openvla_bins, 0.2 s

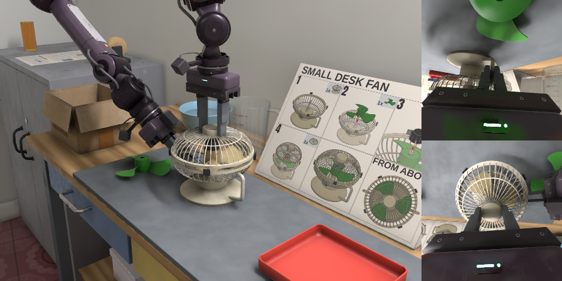R 4 -30 937, 0 93 36, -75 -24 61, 42. L -57 41 1050, 67 74 4, 32 -33 89, 8. Base. Camera 483, 0 -93 -36

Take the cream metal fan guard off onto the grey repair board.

128 123 126 128 128 128 73 127 129 129 129 128 129 0 128 128 128
